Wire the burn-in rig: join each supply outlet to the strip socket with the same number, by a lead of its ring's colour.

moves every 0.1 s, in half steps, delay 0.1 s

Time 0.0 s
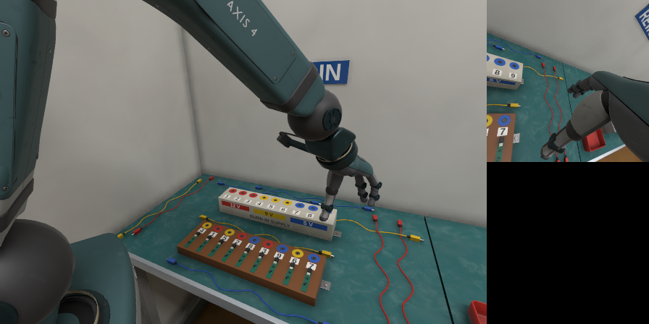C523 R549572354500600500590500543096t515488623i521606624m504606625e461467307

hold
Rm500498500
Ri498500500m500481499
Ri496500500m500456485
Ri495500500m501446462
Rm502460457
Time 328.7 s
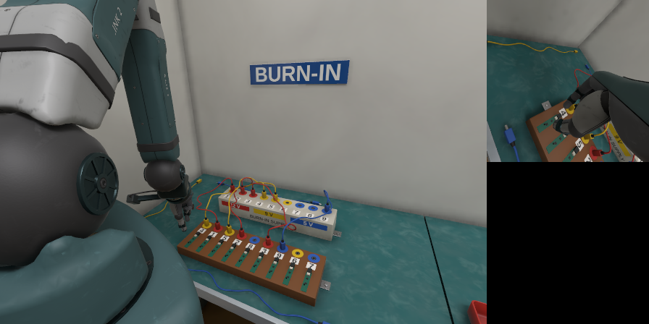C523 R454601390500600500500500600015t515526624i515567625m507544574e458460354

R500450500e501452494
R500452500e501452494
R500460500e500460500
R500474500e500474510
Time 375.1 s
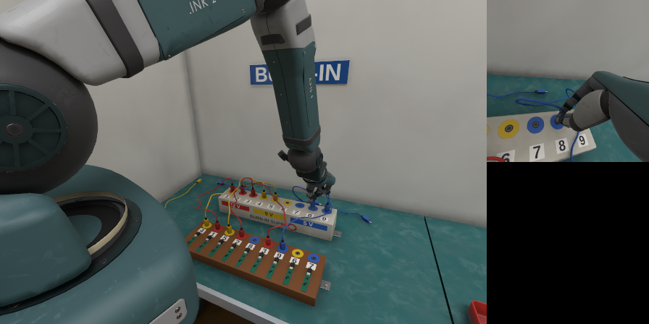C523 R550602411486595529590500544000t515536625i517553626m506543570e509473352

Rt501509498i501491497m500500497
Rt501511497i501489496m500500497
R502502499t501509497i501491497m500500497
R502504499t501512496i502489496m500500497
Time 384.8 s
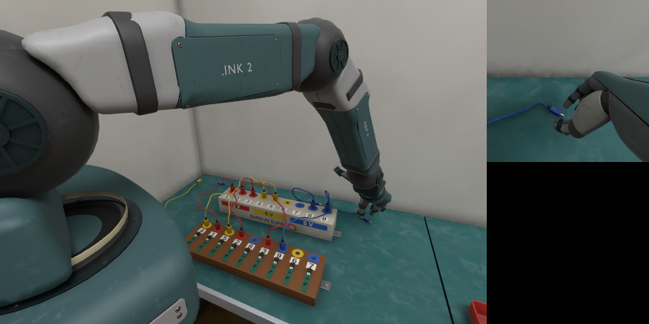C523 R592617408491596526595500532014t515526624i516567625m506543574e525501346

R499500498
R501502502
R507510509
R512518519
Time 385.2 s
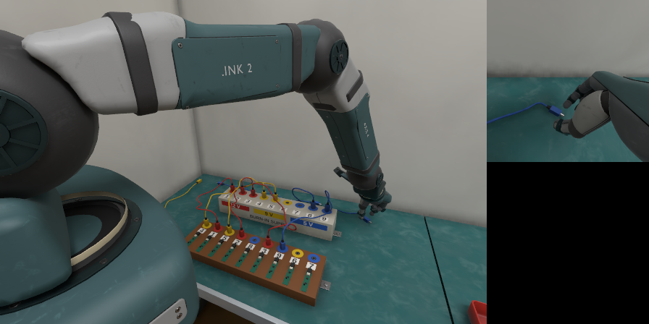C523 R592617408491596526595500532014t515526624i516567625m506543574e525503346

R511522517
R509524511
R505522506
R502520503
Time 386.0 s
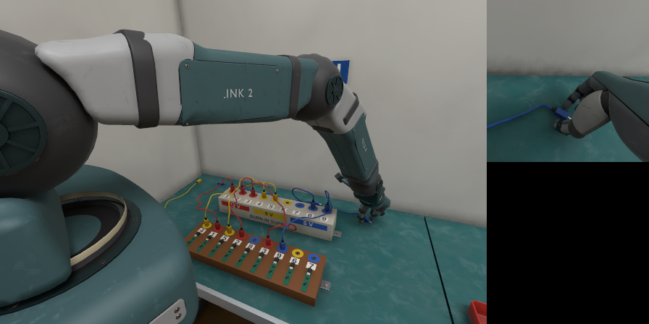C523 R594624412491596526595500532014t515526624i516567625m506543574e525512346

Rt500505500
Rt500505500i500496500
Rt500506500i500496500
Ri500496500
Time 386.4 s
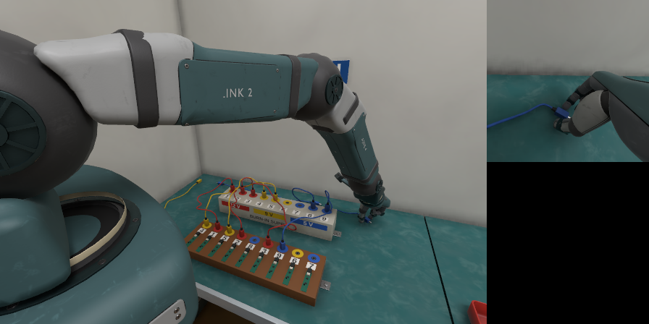C523 R594624412491596526595500532010t515527625i516562625m506543574e525512346

Rt500508499i500496500
Rt500509499i500496500
Ri500495500
Rt500510499i500495500
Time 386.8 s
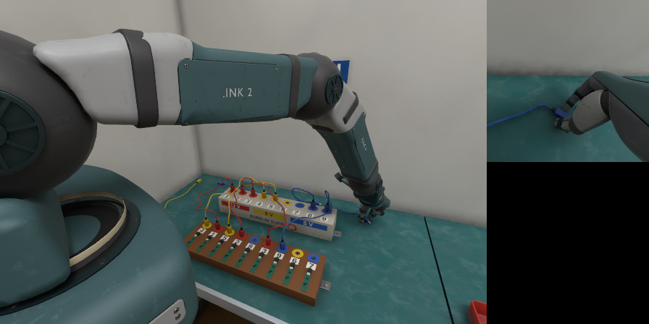C523 R594624412491596526595500532005t515530625i516557625m506543574e525512346

Rt500509499i500495500
R503508500t500506498i500498499
Rt501511496i501493497m500500499
Rt501516495i502489496m500500497
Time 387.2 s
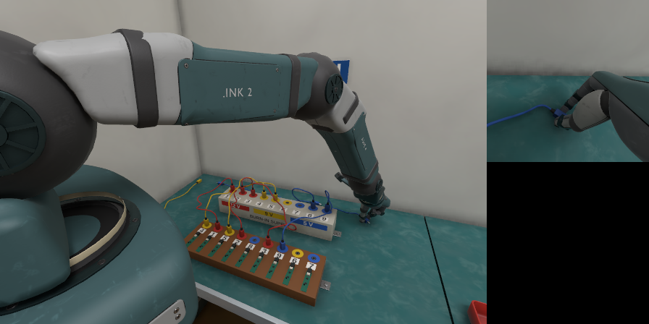C523 R594623412491596526595500532003t515531626i516555626m506543574e525512346

R502504499t501519494i502488495
R502488499m500500497
R503470500m500500497
R503460500t502514496i502489496m500500497
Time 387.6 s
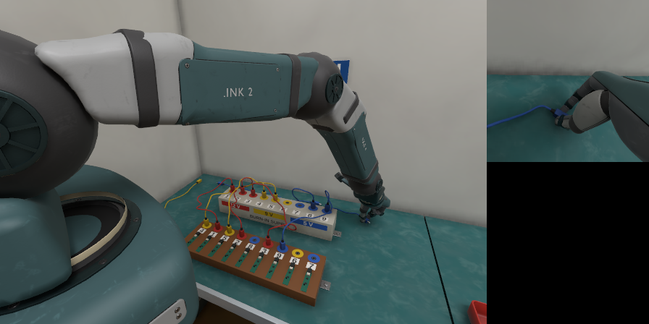C523 R594622412491596526595500532001t514533625i516555625m506544570e525509346

R499464498t502509498i501493498m500500497
R499478498t502508498m500500497
Rm500500497
R500500500m500501498
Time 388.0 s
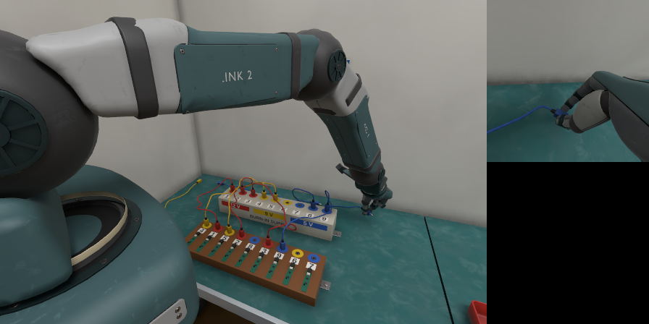C523 R594616412491596526595500532001t514534625i516556626m506544567e525504346

hold
R502500499
R515498486500502500500
R530498470500508500500
R545496450501512502500
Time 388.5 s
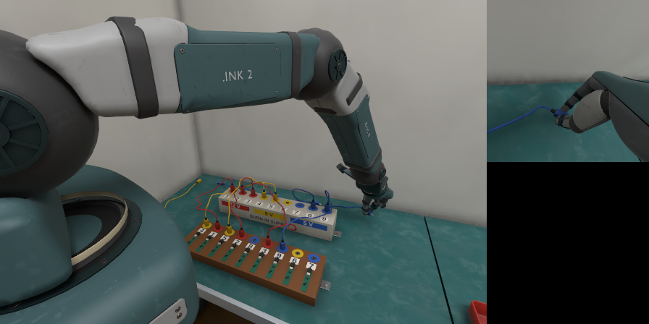C523 R597616410492596526595500531002t514533625i516556626m506545565e526504345

R558494437501516502500
R566494431503518500500
R564496430503518500500
R553506441502514499500
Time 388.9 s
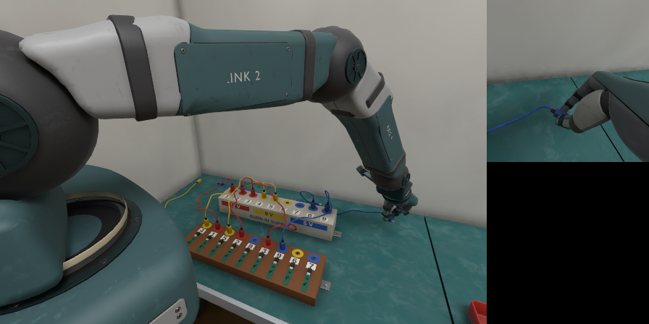C523 R609615397494596529598500519002t514533625i516556626m506545565e531505338

R540516457500510500500
R525528473500506500500
R515536483
R507536492
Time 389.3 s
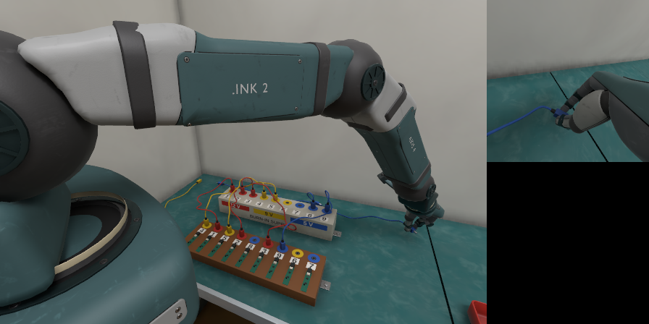C523 R616619389496595530599500513002t514533625i516556626m506545565e533512334

R503530498t502506499i501494498
R502518499t500502500i500498500
Rt500499500i500501500
Rt500497500i500503500
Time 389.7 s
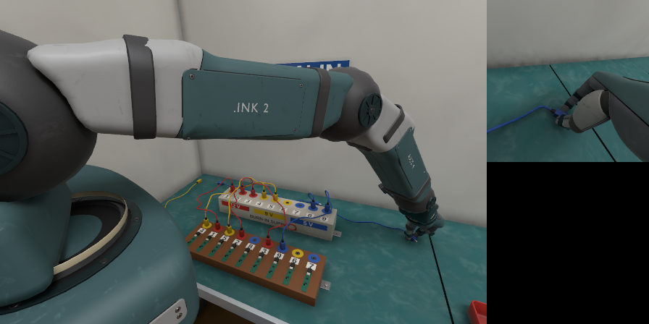C523 R617624389496595530599500513003t515533625i516556626m506545565e533517334

Rt499495499i499505499
Rt500489499i499513499m500499503
Rt499488499i499511499m500499504
Rt500489500m500500503
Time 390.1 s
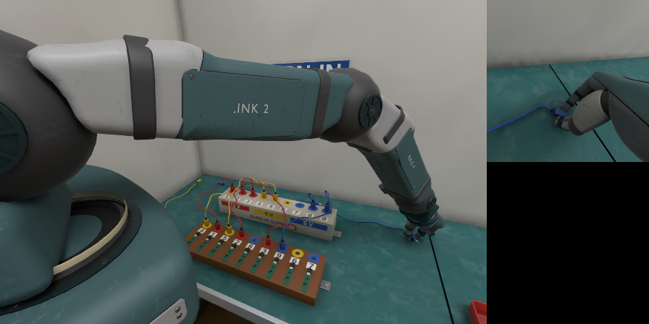C523 R617624389496595530599500513012t515527624i515565625m506544567e533517334

R497500500t500493500i500504500m500500502
R495484496t500497501m500500506
R494468492500502500500t500507500i500496500m500500504
R491464485t501514498i501490498m500500499
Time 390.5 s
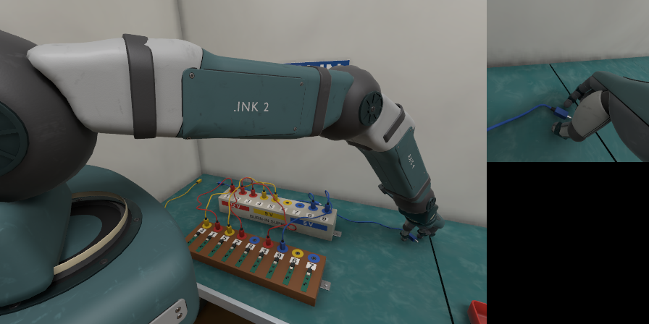C523 R616622388496595530599500513022t515520624i515570625m506543572e533512334

R485472481500502500500t501516497i501487497
R489486486t500499500i500501500m500500502
Rt499494502i499507502m500500502
Rm500500502
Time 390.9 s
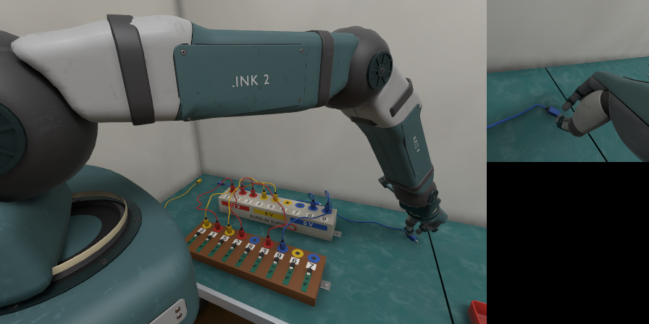C523 R614617385497595530599500512007t516531623i516563624m506543572e533505333

Rm500500502
hold
R506508508497498500500
R512518516497494500500
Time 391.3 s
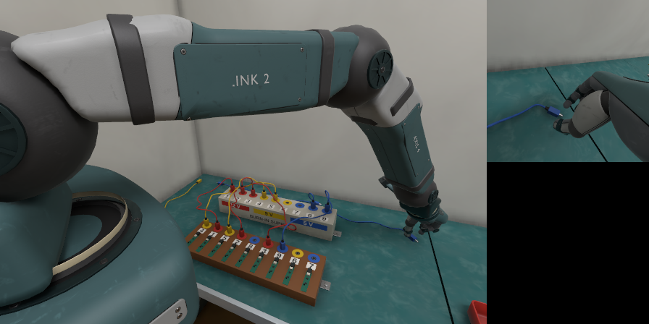C523 R614617385496595530599500512015t515526624i515568625m506543574e533507333

R515524519497494500500
R510524513497496500500
R505522506
R501520502
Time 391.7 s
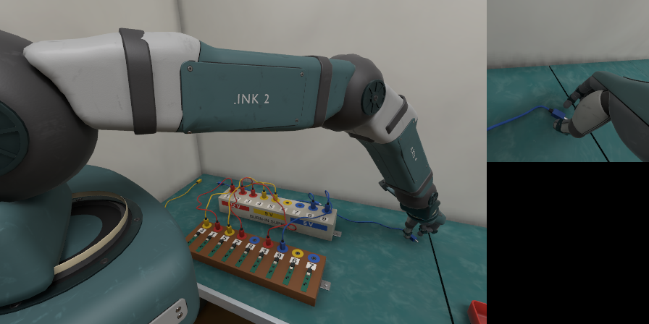C523 R617622388495596527599501515015t515526624i515568625m506543574e533515334

R500514500
hold
hold
Rt500506500i500496500
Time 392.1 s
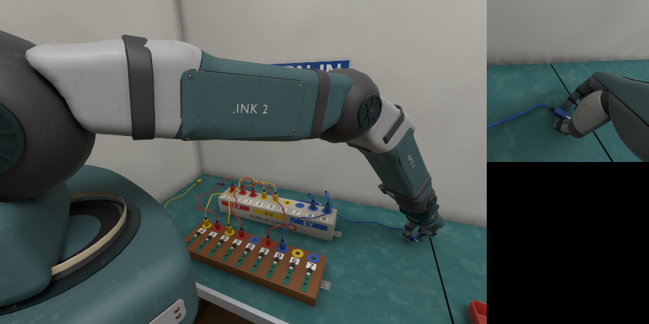C523 R617624388495596527599500515015t515526624i515568625m506543574e533517334

hold
Ri500495500
Rt500506499i500495500
Rt500507498i500497499m500500499
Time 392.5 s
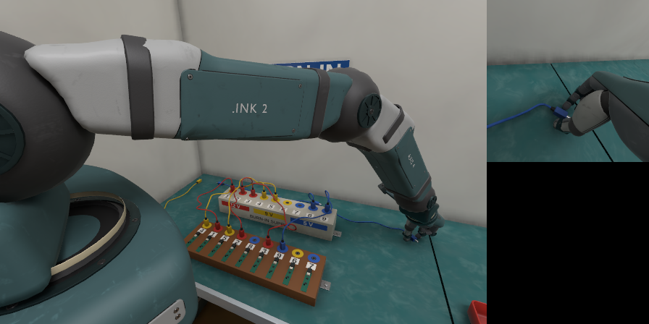C523 R616624388495596527599501515011t515527625i515563625m506543574e533517334

Rt501512497i501493498m500500497
Rt502516496i502489497
Rt501514496i502491497m500500497
Rm500500497
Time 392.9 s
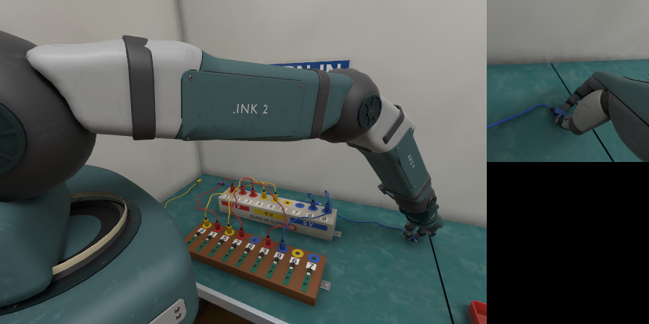C523 R616624388495596527599501515001t516534623i517557624m507544571e533517334

Ri501493497m500500497
R503502500499498498500m500500497
R501502502493492498500t500510497m500500497
R501502502489486496500m500500497
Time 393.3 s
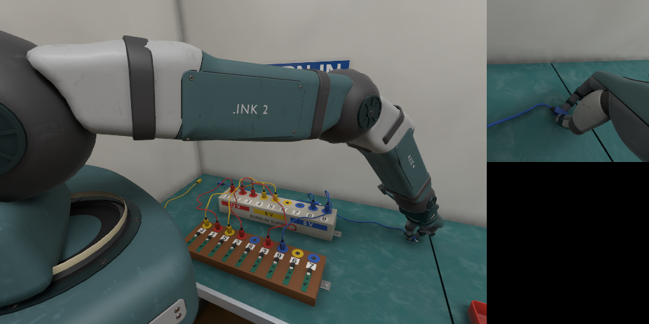C523 R617624388495597525598500518001t516535623i516557624m507544567e532517334

R500502503484478495500
R500502503479472493500m500500497
R501502504479470493500
R498502504478470492500
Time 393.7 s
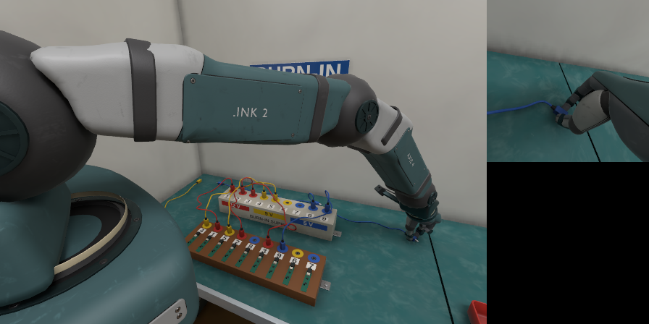C523 R617624389496599511594499535000t517536623i516558624m507544564e532519334

R498502504478470492500i501491497m500501499
R498502504480468490500
R498502504481470489500
R497502502483470488500
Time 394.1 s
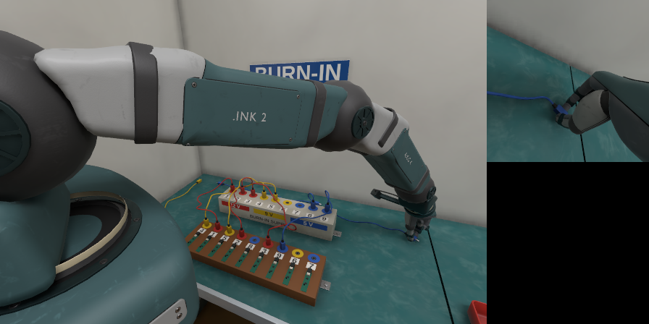C523 R617624389503600497583500555000t517536623i516558624m507545563e531521335

R495502504482470486500
R495502504482468486500
R494504502482470483500
R494504502484470482500t499508498i502490497
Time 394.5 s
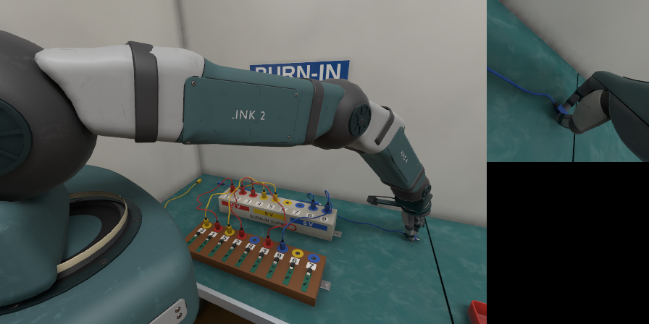C523 R617624389515598486569500573000t517536623i516559624m507545563e531520336

R493504501484470482500
R494504499485472481500
R494506499486472478500t498506498i501491497
R494506499487472477500t498504498i501492497
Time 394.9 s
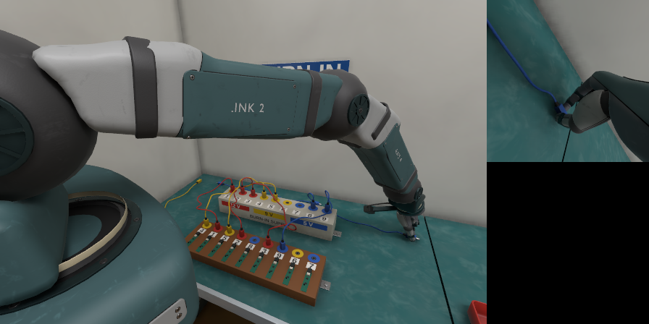C523 R616624389533593481552500585000t517537623i516559625m507545563e530517338

R494506499487474477500t497503499i501493498
R494506499488476474500
R493506498489476473500t499506499i502490497
R493506498488478471500t500507498
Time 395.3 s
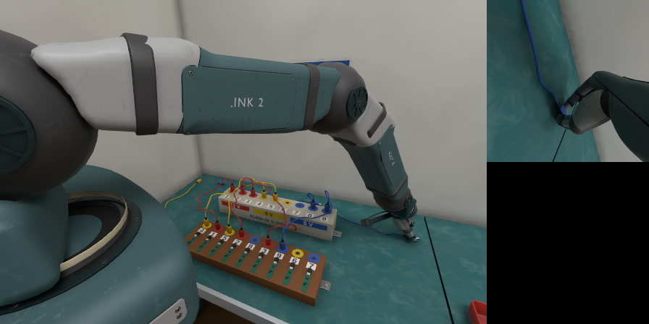C523 R616624389553583481536499593001t515536623i516559624m507545563e530515339

R493506498490478470500i501491497
R493508498491480469500t500505499i501493498
R495508496491482469500t500504499i501495498
R495506496493484468500t500503500i501495499
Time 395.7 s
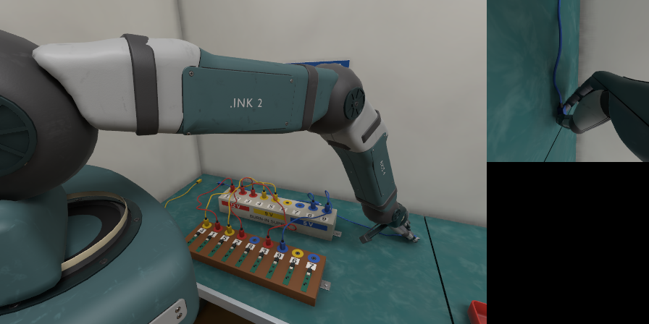C523 R616624389572568484521500598001t515535624i516559624m507545563e529516339

R496506498495488474500t500502499i500497499m500500501
R496504498497492482500t500502499i500498499
R499502498498496491500t500501500i500499500
Rt500499500i500501500m500500499
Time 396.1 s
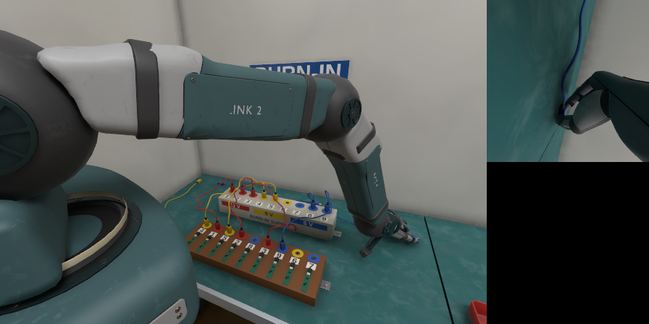C523 R615625389582556487515500599002t515534624i516559625m507545564e529519339

Rt500497500i500503500m500500499
hold
hold
R500500500i500502500
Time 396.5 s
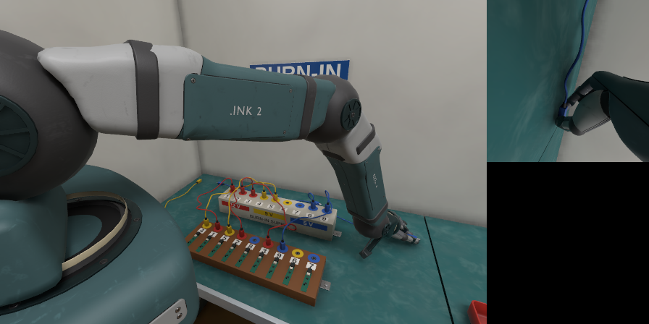C523 R615625389582556487515500599006t515532624i516561624m507545563e529519339

R494500502
R488500501
R486500501500498500500
R487500503
